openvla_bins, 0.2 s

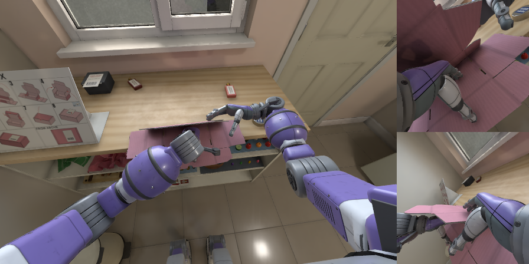R 84 -29 554, -70 69 -18, -69 -59 42, 96, tips 15 -12 123, 22 105 124, 4 105 126, -12 107 121. L -15 60 593, 0 56 83, 1 83 -56, 96, tips 15 11 123, 21 -103 125, 4 -105 126, -13 -105 122. Base. Head -6 54. Camera 1391, 0 -59 -81

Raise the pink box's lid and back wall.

125 121 127 123 127 138 255 128 128 128 128 128 128 128 128 128 127 127 128 128 128 128 128 128 128 255 128 128 128 128 128 128 128 128 128 128 128 128 128 128 128 128 128
